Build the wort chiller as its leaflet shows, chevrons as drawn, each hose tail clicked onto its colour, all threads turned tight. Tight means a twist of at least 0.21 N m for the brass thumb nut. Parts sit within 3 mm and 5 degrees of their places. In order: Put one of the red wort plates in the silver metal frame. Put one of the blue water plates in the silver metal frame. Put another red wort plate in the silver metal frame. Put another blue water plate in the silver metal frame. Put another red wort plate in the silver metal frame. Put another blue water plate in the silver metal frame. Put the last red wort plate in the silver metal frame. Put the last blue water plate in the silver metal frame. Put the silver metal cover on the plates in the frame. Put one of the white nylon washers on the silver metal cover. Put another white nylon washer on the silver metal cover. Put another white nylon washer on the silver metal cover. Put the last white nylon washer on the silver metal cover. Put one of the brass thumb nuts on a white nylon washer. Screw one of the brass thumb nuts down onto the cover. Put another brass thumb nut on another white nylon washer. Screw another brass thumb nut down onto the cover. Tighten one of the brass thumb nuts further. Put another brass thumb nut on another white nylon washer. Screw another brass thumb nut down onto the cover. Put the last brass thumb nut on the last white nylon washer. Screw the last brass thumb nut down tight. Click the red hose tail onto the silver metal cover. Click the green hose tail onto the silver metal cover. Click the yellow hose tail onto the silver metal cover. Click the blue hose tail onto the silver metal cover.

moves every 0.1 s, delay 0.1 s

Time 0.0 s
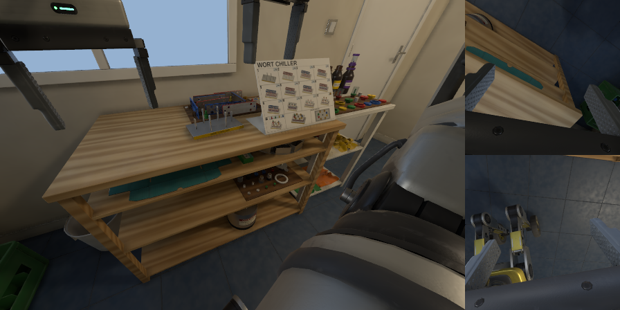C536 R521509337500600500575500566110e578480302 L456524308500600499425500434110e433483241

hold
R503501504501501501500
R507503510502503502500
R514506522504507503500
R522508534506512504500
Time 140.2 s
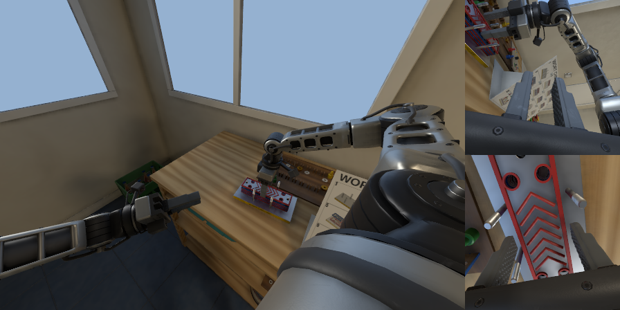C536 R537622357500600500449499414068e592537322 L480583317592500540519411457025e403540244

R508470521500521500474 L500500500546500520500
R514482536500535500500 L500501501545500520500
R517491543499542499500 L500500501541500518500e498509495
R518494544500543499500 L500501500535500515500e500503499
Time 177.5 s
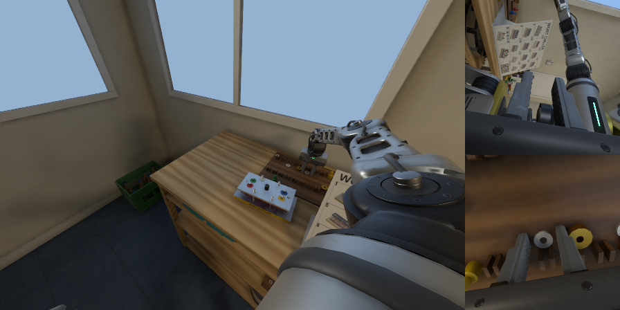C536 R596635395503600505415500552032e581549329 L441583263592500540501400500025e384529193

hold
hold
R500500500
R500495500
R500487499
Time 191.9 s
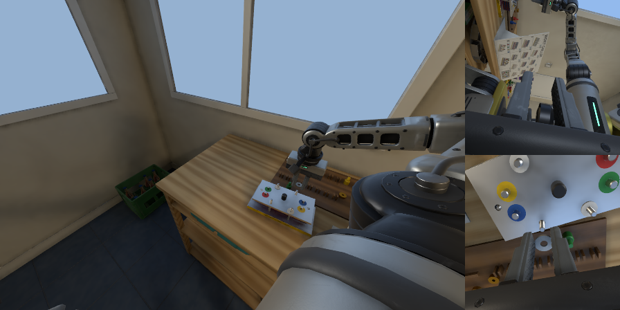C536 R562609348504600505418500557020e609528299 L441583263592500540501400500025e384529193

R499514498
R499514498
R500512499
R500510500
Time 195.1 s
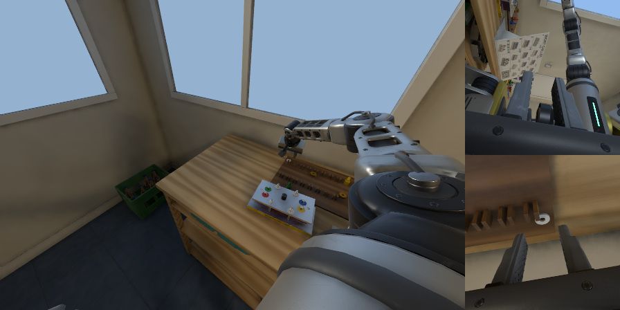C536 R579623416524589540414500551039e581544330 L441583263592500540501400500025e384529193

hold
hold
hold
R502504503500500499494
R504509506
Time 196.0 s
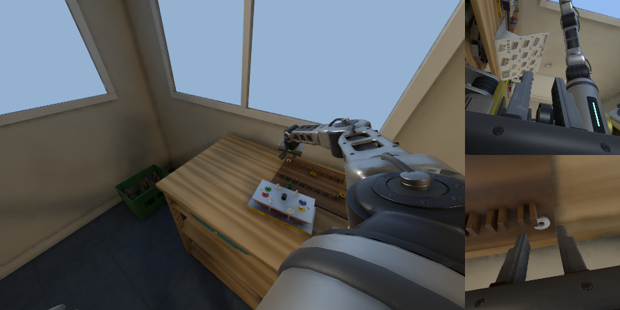C536 R581630421524588540414500551033e574550333 L441583263592501540501400500025e384529193

R503510505
hold
R501502500
hold
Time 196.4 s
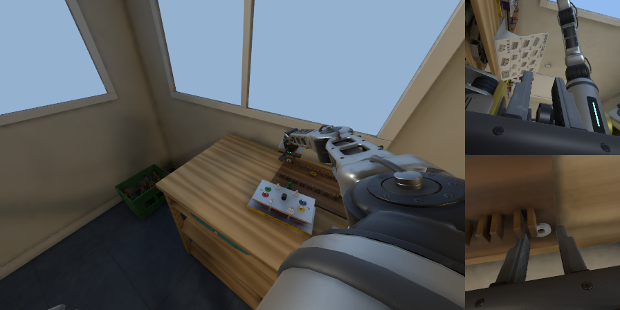C536 R582634422524588540414500551033e568555334 L441583263592500540501400500025e384529193

hold
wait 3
R499499501
hold
hold
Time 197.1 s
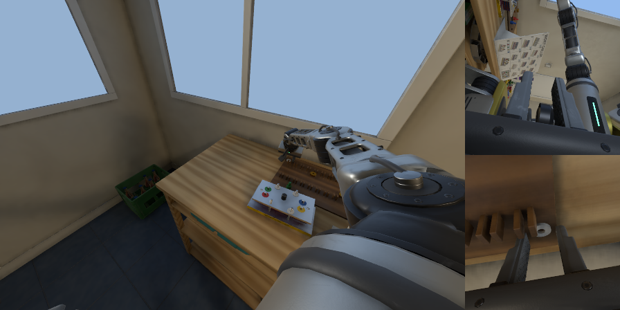C536 R582634422524588540414500551033e568555335 L441583263592500540501400500025e384529193

hold
R500501500
R500502500500500500467
hold
hold
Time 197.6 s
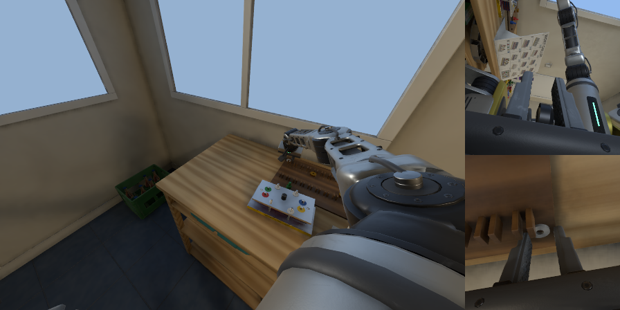C536 R582634422524588540414500551028e567555335 L441583263592500540501400500025e384529193

hold
R501500500
R500494500
R500486500
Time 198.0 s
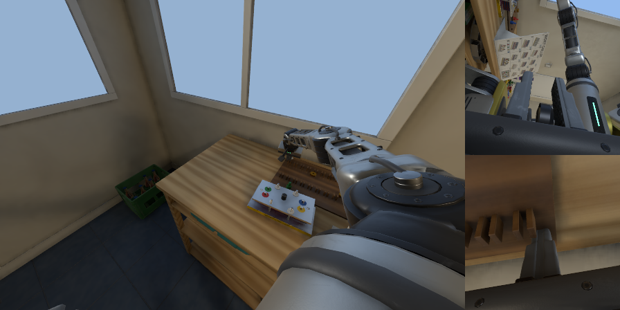C536 R582634422524588540414500551000e567555335 L441583263592500540501400500025e384529193

R499473498
R497464493
R490469481
R483479469
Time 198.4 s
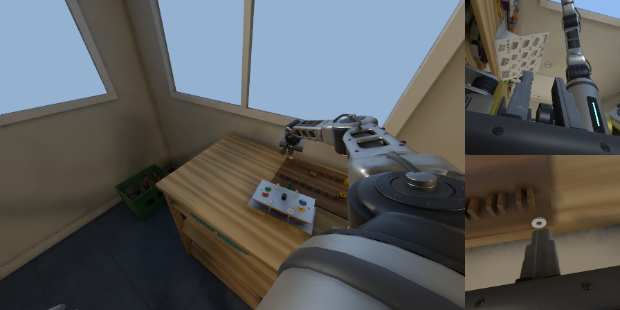C536 R580622420524588541414500551000e576547333 L441583263592500540501400500025e384529193

R479486460
R476489454
R473490451
R473491451
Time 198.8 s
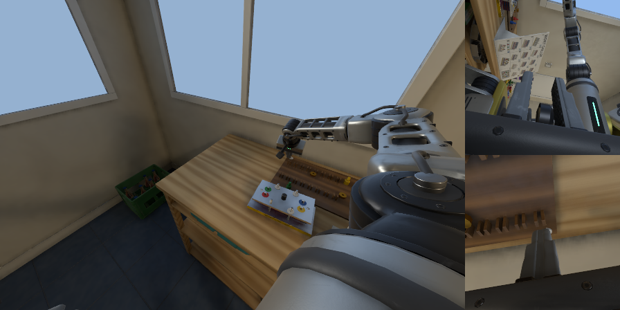C536 R571616402524588541414500551000e590539324 L441583263592500540501400500025e384529193

R473491451
R473491451
R473491451
R474492451
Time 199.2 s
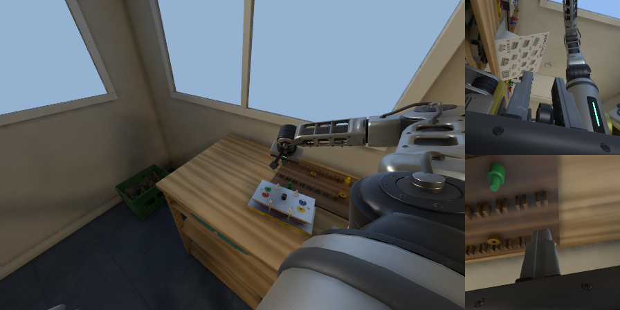C536 R559611382524588541414500551000e597536317 L441583263592500540501400500025e384529193

R475493452
R475495453
R475498454
R475499455
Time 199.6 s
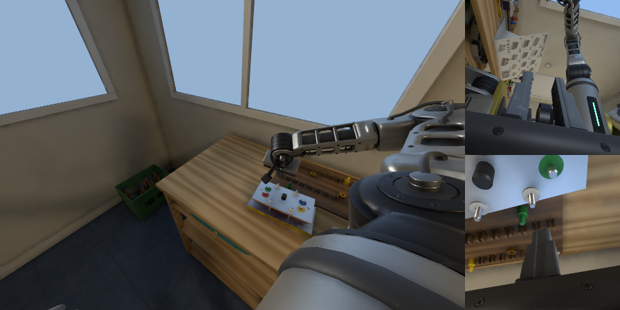C536 R549608361524588541414500551000e599534315 L441583263592500540501400500025e384529193

R478500459
R481500464
R485500472
R490500482
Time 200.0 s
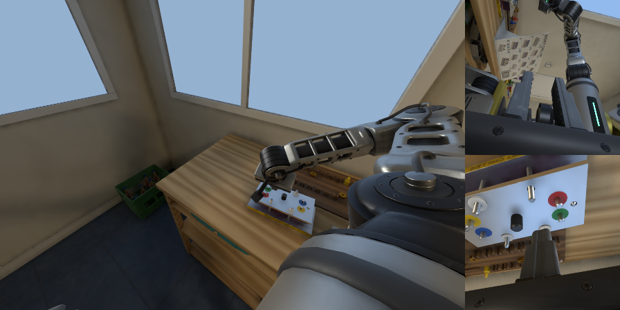C536 R539607345524588541414500551000e595536319 L441583263592500540501400500025e384529193

R495500491
hold
R500500499
hold
R500500500499500500539
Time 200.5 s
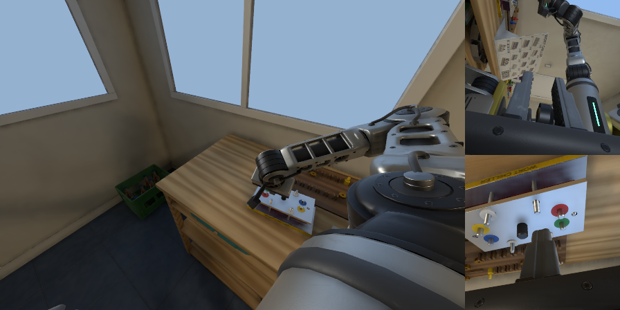C536 R538607341524588540414500551000e593538321 L441583263592500540501400500025e384529193

R501500504499497500500
R503498509498491501500
R507496517496480502500
R511494526493469503500
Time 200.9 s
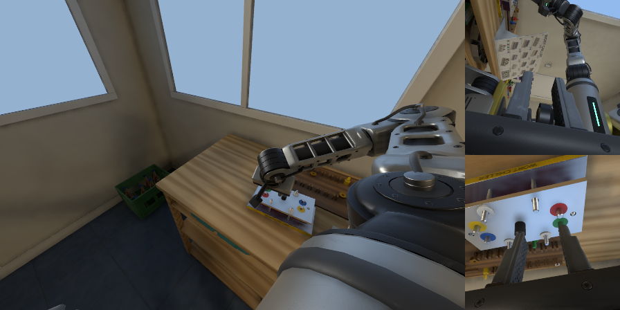C536 R538607343522589540411501546039e595537319 L441583263592500540501400500025e384529193

R513493530491464502500
R513492530491463501500e513476477
R513492528491464500500e504476488
R514492528492464498500
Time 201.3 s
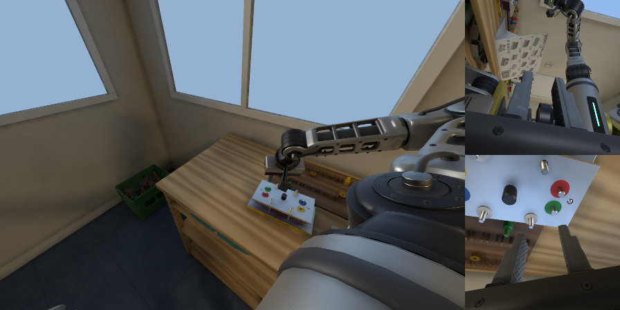C536 R543604355500594534400501499039e604527307 L441583263592500540501400500025e384529193

R514492529492464498500
R516493529492463497500
R517492530492460494500
R519491532492457492500
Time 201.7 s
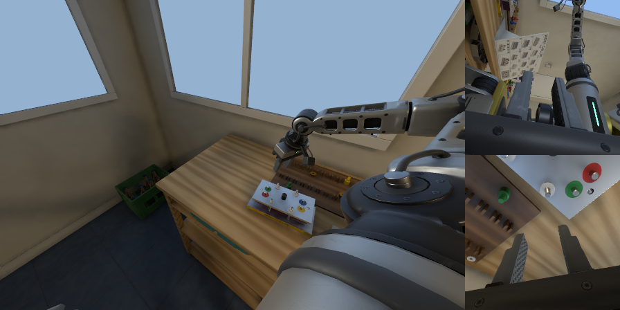C536 R550601367489598519414500449039e604525307 L441583263592500540501400500025e384528193

R521491535493455491500
R523491537494453490500
R524490539496453489500
R525490540498453488500
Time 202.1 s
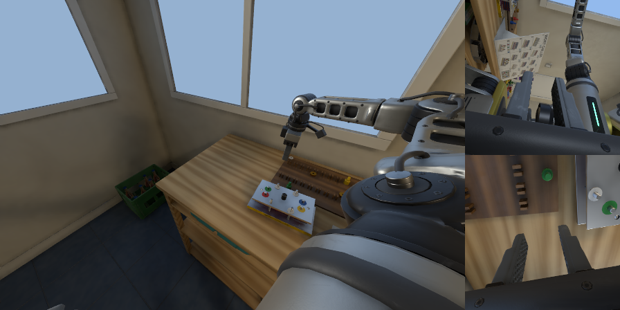C536 R559597382495600502463500407039e596533318 L441583263592501540501400500025e384528193

R525490541501453487500
R525490542503453487500e474508520
R525489543505453488500
R524488544507453489500
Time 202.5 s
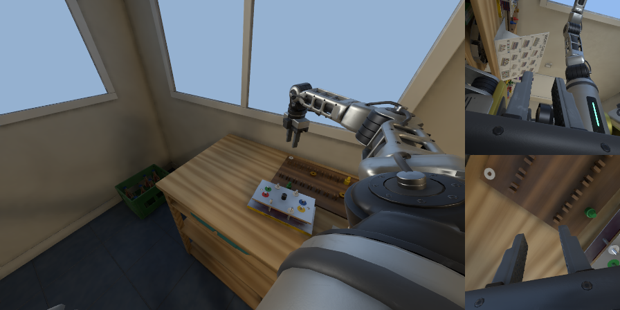C536 R569593399510599503531500405039e585541328 L441583263592501540501400500025e384529193

R521490540507458490500
R517491534507465492500
R512493524506475495500
R508495515505485497500
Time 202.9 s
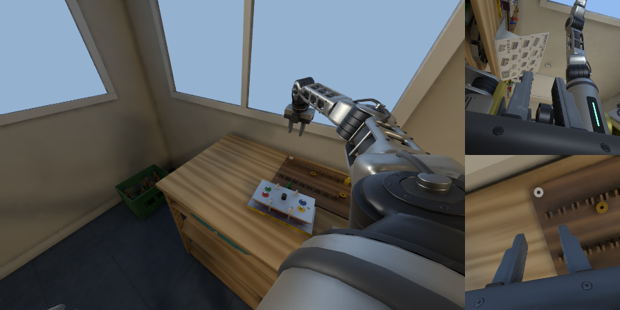C536 R577589415515597519580500440039e577540333 L441583263592500540501400500025e384529193

R504497508503493498500
R502499503
hold
hold
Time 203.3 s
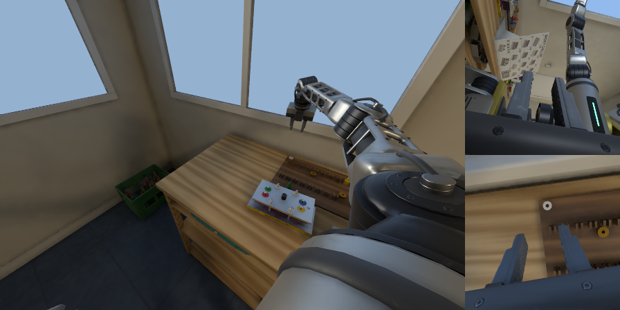C536 R579587419514596525588500452039e576540333 L441583263592500540501400500025e384529193

hold
hold
R500504500e500503500 L500504500e500506498
R500511500e500510500 L500511500e500513498
R500518500e500518500 L500518500e500518499
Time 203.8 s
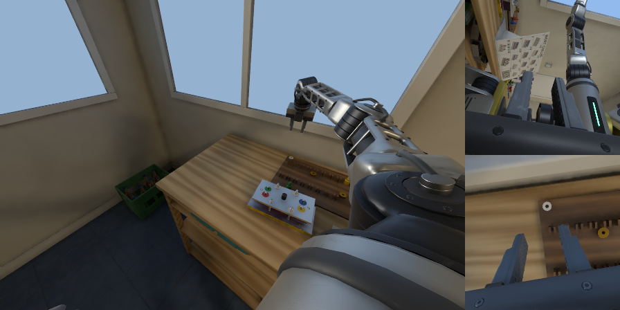C536 R580588419514596525587500452039e576540333 L441583263592500540501400500025e384529193

R500523501e500522500 L500523500e500522501
R500528501e500524500 L500528500e500525503
R500527500e500524500 L500527500e500525502
R500523499e501523500 L500522500e500523500
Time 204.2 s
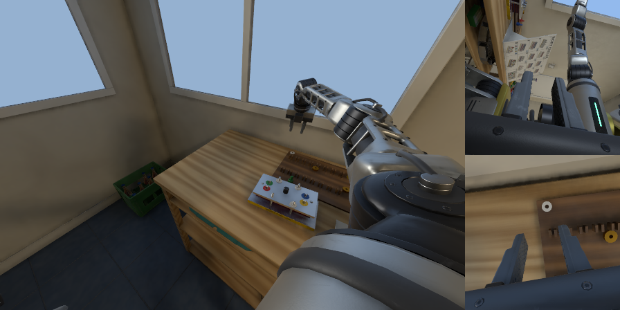C536 R580589419515596526587500451039e576539333 L441585262592501540501400500025e384529193

R500520500e500522500 L500521500e500522499
R500522500e500523500 L500523500e500523500
R500524500e500523500 L500524500e500524500
R500523500e500523500 L500523500e500523500
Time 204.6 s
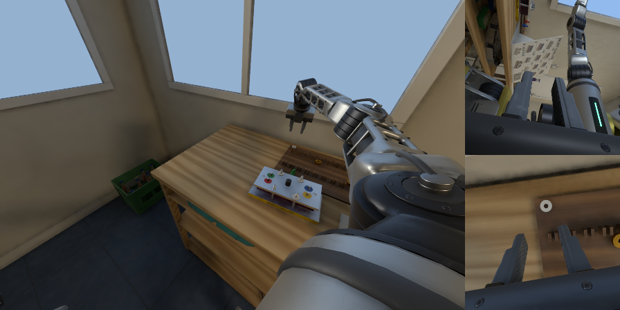C536 R579589419514596526587500452039e577539333 L441585263592500540501400500025e384529193

R500520500e500522500 L500520500e500521499
R500516500e500521500 L500515500e500518497
R500509500e500513500 L500509500e500512497
hold
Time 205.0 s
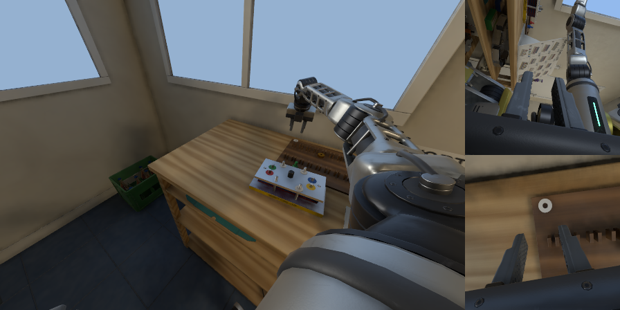C536 R580588419515596525587500451039e576539333 L441583262592500540501400500025e384528193

hold
hold
hold
hold
R502503503501499499475
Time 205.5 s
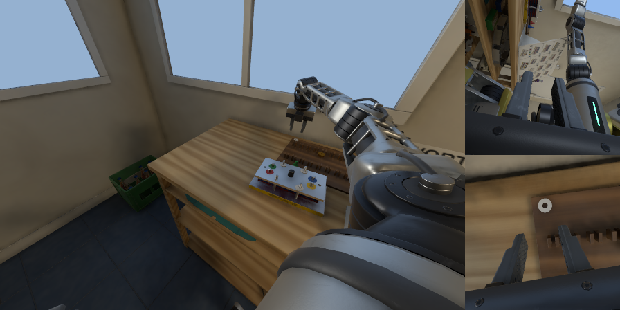C536 R580588419514596526587500451039e576540333 L441583263592500540501400500025e384529193

R505507506503499499500
R509512511506498497500
R512517516508498496500
R513520519509498495500
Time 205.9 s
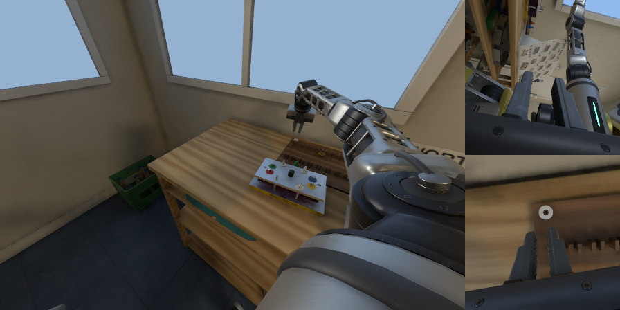C536 R582590422516594530588500453014e577541333 L441583263592500540501400500025e384529193

R513521519509498495500
R511520516508497496500
R508518512507498497500
R504514507
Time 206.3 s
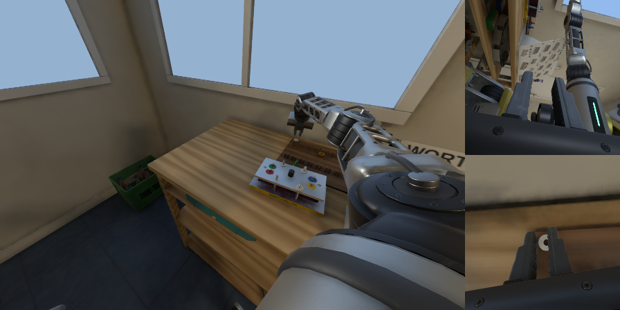C536 R587599429521588542590500456014e573545334 L441583263592500540501400500025e384529193

R502510502
R500506500
R500503500
R499502499
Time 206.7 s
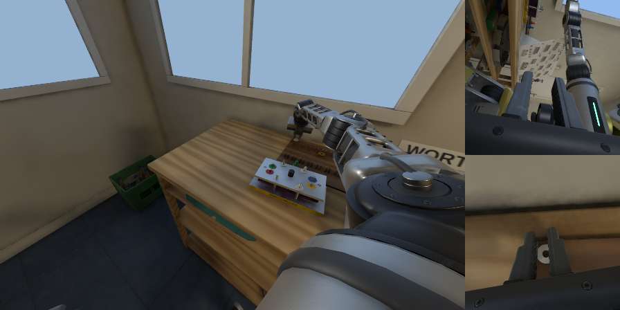C536 R588604431522587545590500457014e572547334 L441583263592500540501400500025e384529193

R498501497498500501500
R498501493496500502500
R495501490494500503500
R494501488493500503500
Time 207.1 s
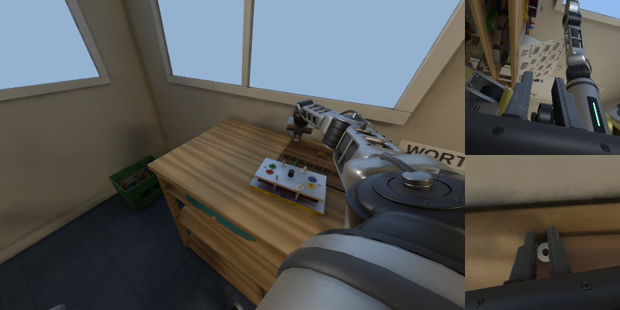C536 R588604430521588543590500456014e572547334 L441583263592500540501400500025e384529193

R493502487492500504500
R494502488493500504500
R494501489494500503500
R496501492495500502500
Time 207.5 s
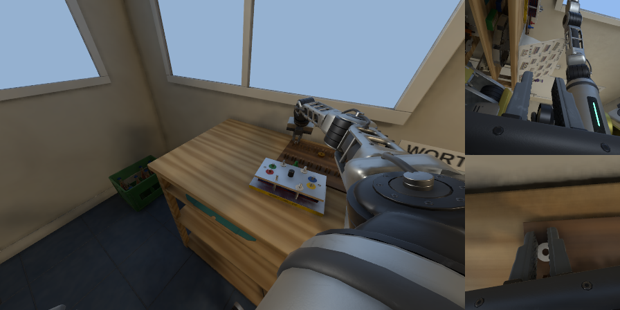C536 R585604425516593534590500456014e573546334 L441583263592500540501400500025e384529193

R498501495497500501519
R499501498
hold
R499501500
